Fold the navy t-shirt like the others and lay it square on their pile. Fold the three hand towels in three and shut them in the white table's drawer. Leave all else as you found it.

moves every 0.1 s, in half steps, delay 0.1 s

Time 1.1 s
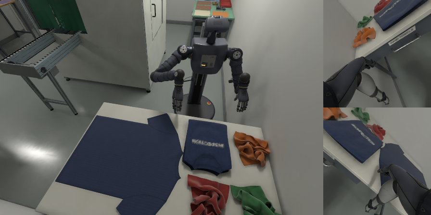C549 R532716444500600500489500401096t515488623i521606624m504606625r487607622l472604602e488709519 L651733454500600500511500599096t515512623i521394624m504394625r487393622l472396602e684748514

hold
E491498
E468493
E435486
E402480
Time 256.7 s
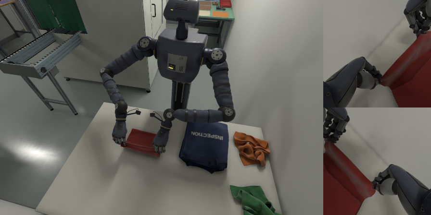C549 R439714365494597477500477403000t516544624i522555627m504544622r487547621l472549610e405663472 L490713352494597476547524585000t515461625i521448626m504447626r488453622l472451609e586668380

hold
R503500512496500502500 L503500512498500501500
R507502527493500503500 L506502526494500500500e505504502
R509504539492500501500 L510506535492500501500e507508506
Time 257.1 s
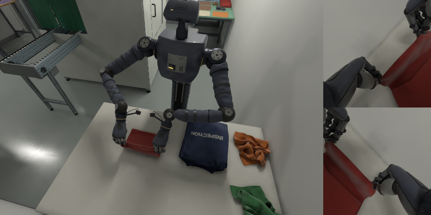C549 R439714366494597476500476403000t516544624i522555627m504544622r487547621l472549610e405663473 L490714353493597476547524585000t515461625i521448626m504447626r488453622l472451609e586668381

R511506543492500501500 L511504537490500502500e507512508
R510508541490500502500 L511508537490500502500
R509510537491500504500 L509508533491500504500
R507510534491500504500 L508512531493500503500
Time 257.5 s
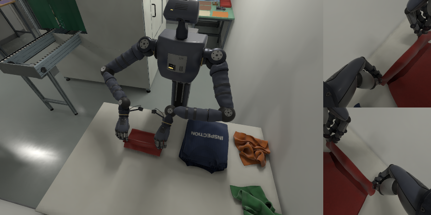C549 R442715374492595470500470405000t516544624i522555627m504544622r487547621l472549610e404666481 L492715360492595470547531583000t515461625i521448626m504447626r488453622l472451609e588670382

R508512531492500501500 L508512529492500501500
R508514531492500501500e499506530 L508512529492500501500
R506514530494500502500 L507514527492500501500
R507516527494500502500 L506518526
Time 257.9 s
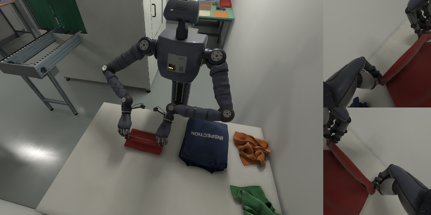C549 R443717381491593464501464407000t516544624i522555627m504544622r487547621l472549610e404668489 L494717367490593464546536581000t515461625i521448626m504447626r488453622l472451609e589674385

R506520526 L506520526496500502500
R506522526496500502500 L508522525496500502500e499512509
R506524526496500502500 L507524523496500502500
R505526524494500500500 L504524520494500500500
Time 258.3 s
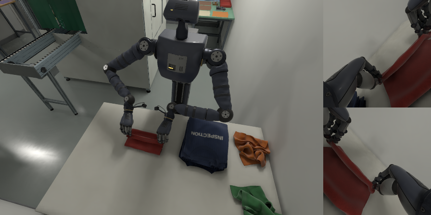C549 R445721386490591461501461408000t516544624i522555627m504544622r487547621l472549610e405670494 L495721372490591461545539580000t515461625i521448626m504447626r488453622l472451609e589678387

R506528519 L506528519
R503522514496500502500 L504522516496500502500
L502510506498500501500
R501502502
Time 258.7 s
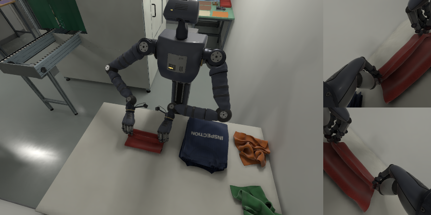C549 R446726390489590458502458409000t516544624i522555627m504544622r487547621l472549610e407673498 L496726376489590458545543578000t515461625i521448626m504446626r488453622l472451609e589681390

hold
hold
Rt503527486i498481492m500501500r500503501l500503500 Lt504470485i498519491m501508495r499497500l500498501
Rt501506496i499496497m499513503r500508500l498512501 Lt501490494i500501499m500497498r499489501l498491501
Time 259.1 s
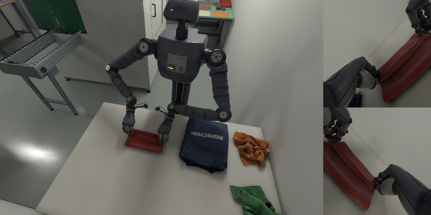C549 R446727391489590457502457410000t516544624i522555627m504544622r487547621l472549610e407673499 L496726376489590458545543578000t515461625i521448626m504446626r488453622l472451609e589681390

Rt500482501i497512500m500521503r500518501l499519501 Lt500511499i500487500m500486500r499480500l499480501
Rt499467505i497521502m500522503r500519500l501522500 Lt500517500i500483500m500488499r500480500l501479500
Ri499517501m500517502r501512500l502513499 Lt501521501i499482499m500486500r501487499l502486499
Ri499510499m500509500r500509500 Lt500511501i500490499r501493499l502493499
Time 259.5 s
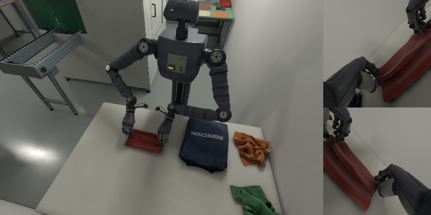C549 R446727391489590457502457410008t515539623i522562626m504563625r487563622l471567611e407673499 L496726376489590457545543578017t515468624i521437626m504436625r487434622l471433611e589681390

Rl500502499 Lt500503500i500497499l500497499
Ri499503500r500504500 Lm500499500
hold
hold
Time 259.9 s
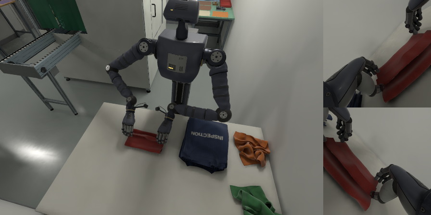C549 R446727391489590457502457410034t515522625i521572625m504572625r487572622l472574609e407673499 L496726376489590457545543578036t515479624i521428625m504428625r488428621l472426609e589681390

hold
hold
hold
hold
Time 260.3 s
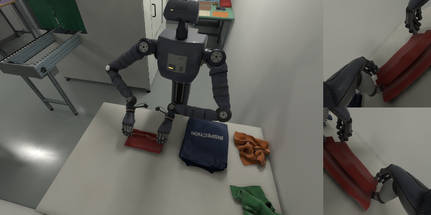C549 R446727391489590457502457410035t515522625i521572625m504572625r488573622l472574609e407673499 L496726376489590458545543578036t515479624i521428625m504428625r488428621l472425609e589681390

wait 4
R500498494512498497500 L498498496512502497500
R498498490524496495500 L496498491523502493500
R497496486528496495500 L495498487527504491500e501476480
R500498489528496495500 L495498489527504491500e499474481
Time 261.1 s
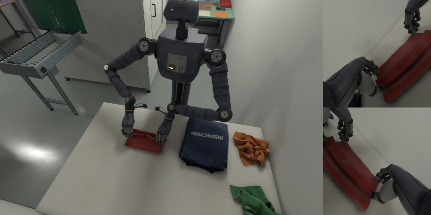C549 R446727390492594467502467406035t515522625i521572625m504572625r488573622l472574609e405671495 L496726375492594467547533582036t515479624i521428625m504428625r488428621l472425609e589679389

R501498491527494493500 L495496493527504491500e500476483
R501498493527496493500 L494496496527504493500
R502498495527496493500 L495500498527504493500
R503502497526498494500 L495500498526504494500
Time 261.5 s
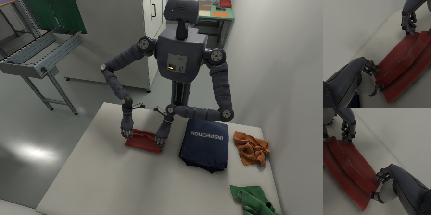C549 R446726389497599486504487401035t515522625i521572625m504572625r488573622l472574609e403665486 L495726374496599487551513585036t515479624i521428625m504428625r488428621l472425609e589675385

R505504496524498495500 L497504497524502495500
R505506496526498494500 L496506500524502495500
R503504497526498494500 L496504500524502495500
R502504499523498493500 L496504502524502495500
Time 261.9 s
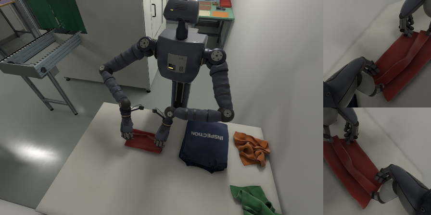C549 R447728388501600505506505400035t515522625i521572625m504572625r488573622l472574609e403662479 L494727375501600505553495584036t515479624i521428625m504428625r488428621l472425609e588672383

R503502507514500497500 L500502506516500496500
R505498517e496492502 L504500516
R508498529 L509500529
R509498537 L512500536e507502501
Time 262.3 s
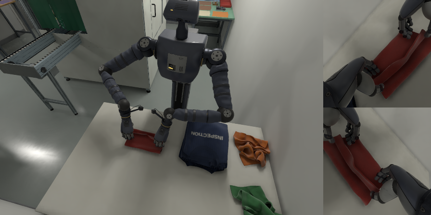C549 R448728391503599513506513401035t515522625i521572625m504572625r488573622l472574609e403660476 L494728377503599514553486584036t515479624i521428625m504428625r488428621l472425609e587672383

R510502541 L510500541
R509502539 L509500537
R509500533 L508500536
R508498531 L508498531
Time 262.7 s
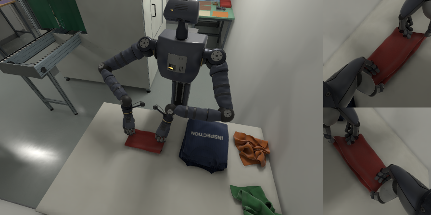C549 R450728399503599513506513401035t515522625i521572625m504572625r488573622l472574609e401660481 L496728385503599514553487584036t515479624i521428625m504428625r488428621l472425609e588673384

R508496529 L508498529
R508496529 L508498529
R507496527 L507494527
R506494526 L507492527
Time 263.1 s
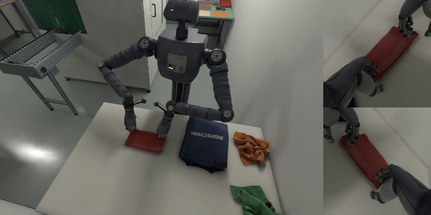C549 R451727405503599513506513401035t515522625i521572625m504572625r488573622l472574609e400659486 L498727392503599514553487584036t515479624i521428625m504428625r488428621l472425609e589675385

R508490525498500501500 L506490526498500501500
R508486525496500502500 L506488526494500502500
R508482525494500500500 L507482523494500500500e495498498
R505478524494500500500 L507478523494500500500e492494497
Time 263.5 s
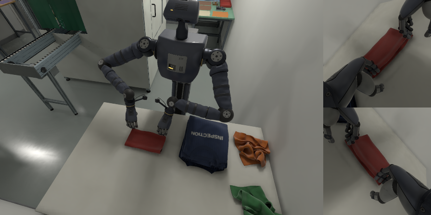C549 R453725411502599511506511401035t515522625i521572625m504572625r488573622l472574609e399658490 L499725397502599511553489584036t515479624i521428625m504428625r488428621l472425609e589676386

R505474522494500502500 L505472522494500500500
R503472518494500502500 L504472520494500502500
R505482511 L503482512
hold
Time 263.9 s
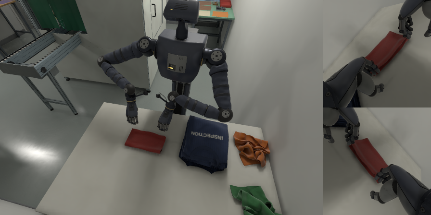C549 R454719415501600506506506400035t515522625i521572625m504572625r488573622l472574609e398655495 L500719401501600507553494584036t515479624i521428625m504428625r488428621l472425609e587675385

hold
R500500500
R498500496t500496500i500503500m500503500r500503500l500504500 L503498497
R499500481498500501500t500488500i500511500m500512500r500512500l500512500 L516488481496496500500
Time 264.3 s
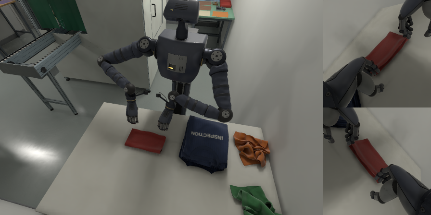C549 R454719415502600507506507400035t515522625i521572625m504572625r488573622l472574609e398655496 L501719401501600507553493584036t515479624i521428625m504428625r488428621l472425609e587675385

R499500461496502502500t500483500i500517500m500517500r500514500l500516499 L530476462492492501500
R500498452496504502500i500513500r500513500 L536472451491492504500
R502498452496504502500 L540472449491492504500
R501500454494504502500e505510465 L541472453489490505500e546472492
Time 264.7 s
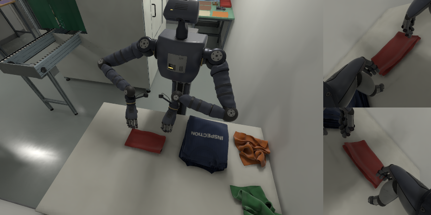C549 R454719407501600505504505400068t515506625i521588626m504588625r488588622l472591608e399657491 L507715393499600502549499587036t515479624i521428625m504428625r488428621l472425609e593672384

R501500459494504500500 L540470456489490505500
R499500461494504500500 L539470454491490504500
R502500462 L541470453491490504500
R502504462496504502500 L547470451492490501500
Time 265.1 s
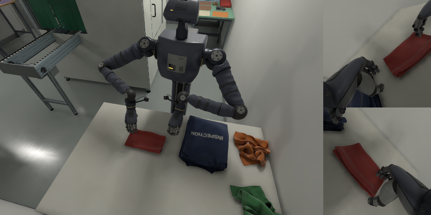C549 R454719398500600501502501400070t515504625i521589626m504589625r488590622l472591608e401659484 L515708383496600494542507590036t515479624i521428625m504428625r488428621l472425609e604667383

R504506462 L551468449494490500500
R504512462498504501500 L552468447494488502500e555462508
R502514462498504501500 L554468446494488502500e557460512
R504518466498504501500 L554466448494488502500e554462515
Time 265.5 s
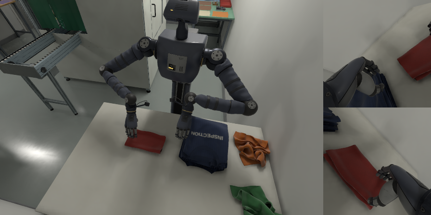C549 R454721390500600499499499400070t515504625i521589626m504589625r488590622l472591608e403662478 L526702372496599489535512593036t515479624i521428625m504428625r488428621l472425609e615660385

R503520471 L551468451494488502500e550466516
R502520480498504501500 L545474458494488502500
R501518487 L539478463494488500500
R501514493 L531484470494492500500
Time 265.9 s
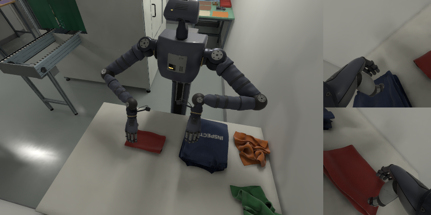C549 R455725384499600499496499400070t515504625i521589626m504589625r488590622l472591608e406665473 L536695361495599484526516595036t515479624i521428625m504428625r488428621l472425609e626653388

R499512498 L526486474496494502500
R501512502 L523488478498496501500
R501512502 L521488478497496499500
R500512500 L521490478496496500500
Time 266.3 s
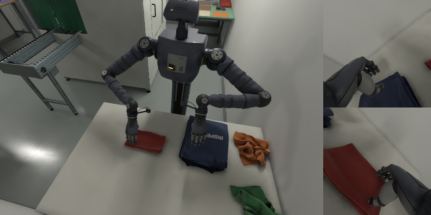C549 R455728384499600498496498400070t515504625i521589626m504589625r488590622l472591608e407667472 L542692356496598482522519596036t515479624i521428625m504428625r488428621l472425609e630650391

R500510500 L520490481496496502500
R500510500 L519492484496496502500
R500510500 L517492484496496502500
R500510500 L514494488498496501500
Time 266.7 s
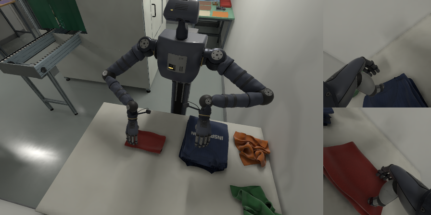C549 R455730384499600498496498400070t515504625i521589626m504589625r488590622l472591608e408668473 L546690352495598479519522596036t515479624i521428625m504428625r488428621l472425609e634648393

R500508500 L511496489497496499500
R500508500 L506496493496496500500
R500508500 L503498497496496502500
L502500499
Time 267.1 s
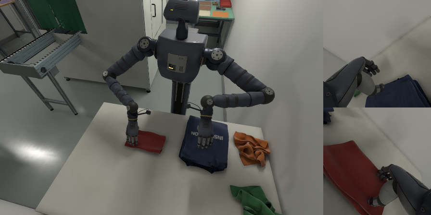C549 R455732383499600498496498400070t515504625i521589626m504589625r488590622l472591608e408669473 L548689350496597476517524596036t515479624i521428625m504428625r488428621l472425609e635647394

Rm501500501
hold
hold
R482504509
R464504519m500501500
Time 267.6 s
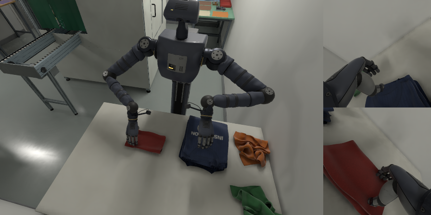C549 R455732383499600498496498400070t515504625i521589626m504589626r488590622l472591608e408669473 L548689349496597476516524596036t515479624i521428625m504428625r488428621l472425609e635647394

R456504524t500500499
R454504525t500500499
R454504525
R453504523e480474532
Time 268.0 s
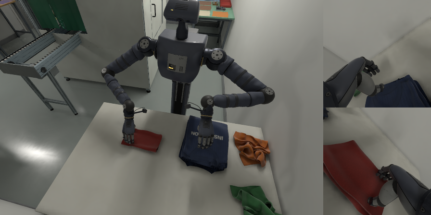C549 R448732387499600498497498400069t516505624i521590625m504590626r488590622l472591608e405666479 L548689350496597476516524596036t515479624i521428625m504428625r488428621l472425609e635647394

R455504523500498500500
R455504523
R454504525
R455502523t499499501
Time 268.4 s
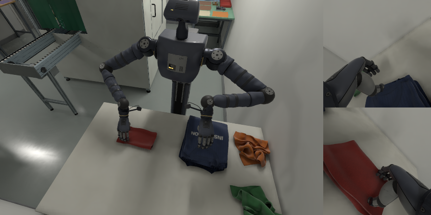C549 R439732392500600498498498400070t516505624i521590625m504590626r488590622l472591608e401661485 L548689349496597476516524596036t515479624i521428625m504428625r488428621l472425609e635647394

R471502514
R487504505t498499501m500499500
R496504502t498499500m499499499
hold
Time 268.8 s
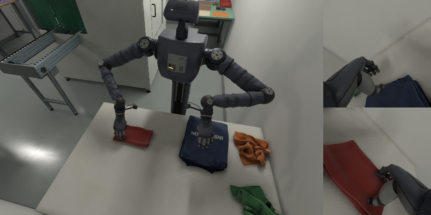C549 R433732395500600498498498400070t516505625i521590625m504590625r488590622l472591608e400659489 L548689350496597476516524596036t515479624i521428625m504428625r488428621l472425609e635647394

R493504505t499502500i500498500m500499500r500494500l500495501
R476504516t500507500i500496500m500498500
R457504528
R448504536502498499500t500504500i500497500m500498500r500497500l500498500
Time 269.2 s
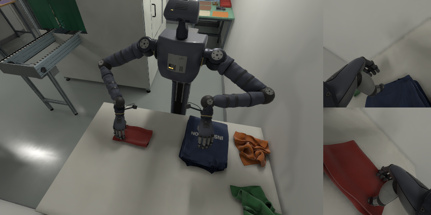C549 R432732396500600498498498400066t515507625i521588625m504588625r488586622l472587609e399658490 L548689349496597476516524596036t515479624i521428625m504428625r488428621l472425609e635647394

R449504540i500497500m500497501r500496500l500496500
R451502544i500497500r500496500
R454504547500500500500m500497500r500497500l500497500
R457504548i500498500r500497500l500498500
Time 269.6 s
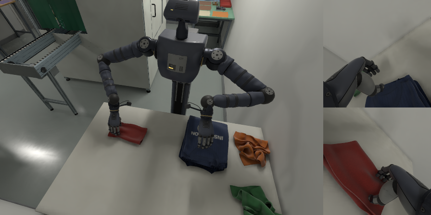C549 R422732404500600498499498400059t516511625i521585625m504586625r488581622l472583609e397652499 L548689349496597476516524596036t515479624i521428625m504428625r488428621l472425609e635647394

R458504550m500498500
R458504551i500498500l500499500
R461504553500498500500r500499500l500499500
R464504554m500499500r500499500
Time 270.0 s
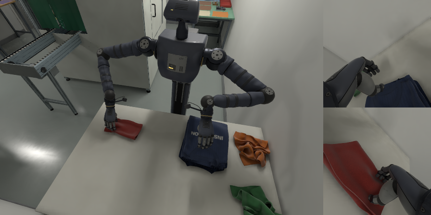C549 R413732414500600498499498400057t516511625i521584625m504584625r488579622l472581609e397646507 L548689349496597476516524596036t515479624i521428625m504428625r488428621l472425609e635647394

R465504557l500499500
R467504561m500499500r500499500
R468504565
R471504568502498499500
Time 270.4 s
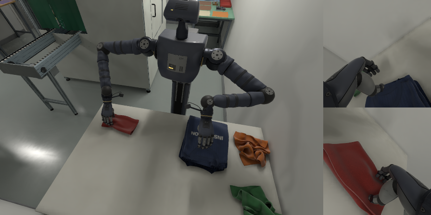C549 R406732425500600497500497400056t516512625i521583625m504583625r488578622l472580609e397639516 L548689349496597476516524596036t515479624i521428625m504428625r488428621l472425609e635647394

R473504571m500499500l500499500
R476504574
R479502571r500499500
R487504546
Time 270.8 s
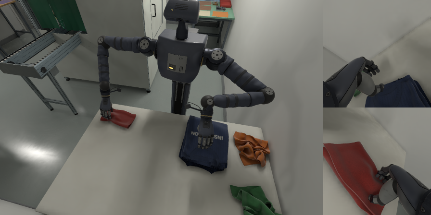C549 R401732439500600498501498400056t516512625i521583625m504583625r488578622l472579609e399632524 L548689349496597476516524596036t515479624i521428625m504428625r488428621l472425609e635647394

Ri500499500
R497504503m500499500 L499500498
R499502503501500502500
R499502503i500499500
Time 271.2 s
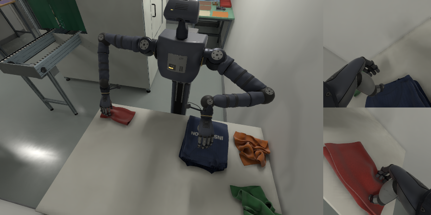C549 R399732445500600498501498400056t516512625i521583625m504583625r488577622l472579609e400629526 L548689349496597476516524596036t515479624i521428625m504428625r488428621l472425609e635647394

Rt499500500m500499500
hold
R498500501t499503500i500497500m500498500
R499488503t500513498i500492499m500495499
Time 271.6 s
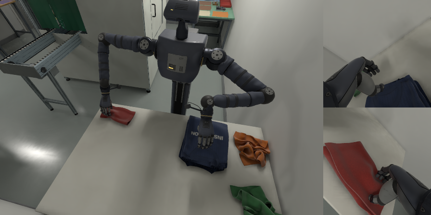C549 R399732445499600498501498400055t516512625i521583625m504583625r488577622l472579609e400629527 L548689349496597476516524596036t515479624i521428625m504428625r488428621l472425609e635647394

R499472503t501525495i499486498m500492499r500499500l500499500
R500464500t502534491i499481497m500488498r500497500l500497500
R502462499499498498500i500484497m500489498r500493500l500493500
R503462497t498483504i501506502m500500501r500499500l500499500
